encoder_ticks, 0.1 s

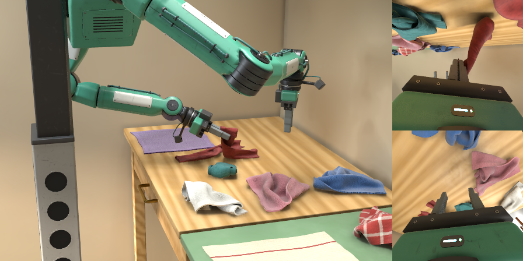R joints 51 27 -69 83 56 -87 79, 601 -141 318, -2 0 -100, -48 -88 1, 54. L joints -24 -7 -16 102 20 -18 135, 452 27 246, 83 -38 -42, 47 87 16, 2. Torso joints 885. Base. Camera -137 -1748 846, 25 92 -30, 97 -26 0
2623,2354,1263,2997,2685,1053,2952,54,1778,1972,1870,3204,2276,1846,3579,2,885,0,0,2048

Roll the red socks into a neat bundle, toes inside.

2626,2303,1260,2956,2667,1049,3047,54,1779,1978,1866,3199,2284,1854,3581,0,886,0,0,2048
